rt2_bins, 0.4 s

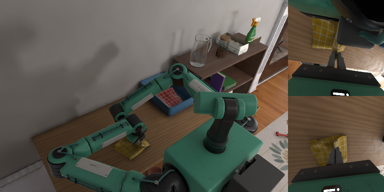R 566 34 86, 4 -27 -96, 19 -94 27, 3. L 459 20 99, 9 -26 -96, 17 -94 28, 8. Base. Camera -176 545 1158, 57 -49 -66, -62 -78 4

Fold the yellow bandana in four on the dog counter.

0 128 127 128 128 128 128 247 127 126 128 128 128 128 240 128 128 128
